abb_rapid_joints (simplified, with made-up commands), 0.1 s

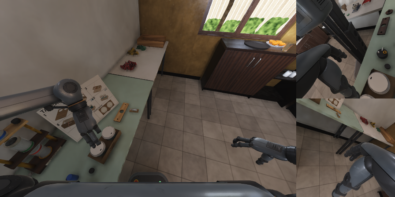R joints -40 30 45 124 85 -86 -60, 250 -493 978, 2 1 -100, 77 64 2, 92, tips 17 -7 124, 29 101 124, 6 101 124, -13 40 67. L joints 32 97 -50 118 -57 86 62, 307 259 1076, -1 0 -100, 81 59 -1, 95, tips 17 9 123, 29 -103 125, 6 -102 124, -13 -40 67. Torso joints 777. Base. Head 0 49. Camera 128 0 1529, 66 0 -75, 0 -100 0
T_ROB_R: MoveAbsJ [-40.3,29.7,44.7,123.6,84.9,-86.2,-60.4], v10, fine, tool0;
T_ROB_R: g_MoveTo 92.0;
T_ROB_R: Set_thumb [16.7,-7.4,123.6];
T_ROB_R: Set_index [28.6,101.2,124.5];
T_ROB_R: Set_middle [5.6,101.0,124.4];
T_ROB_R: Set_ring [-13.1,40.4,66.5];
T_ROB_L: MoveAbsJ [32.4,96.8,-50.1,118.5,-56.5,85.9,61.6], v10, fine, tool0;
T_ROB_L: g_MoveTo 95.0;
T_ROB_L: Set_thumb [17.0,9.1,122.9];
T_ROB_L: Set_index [28.7,-102.5,124.7];
T_ROB_L: Set_middle [5.6,-102.3,124.4];
T_ROB_L: Set_ring [-13.1,-40.3,66.8];
Set_torso [777.2];
Set_base [0.0,0.0,0.0];
Set_head [0.0,48.8];

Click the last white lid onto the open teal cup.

Stop;
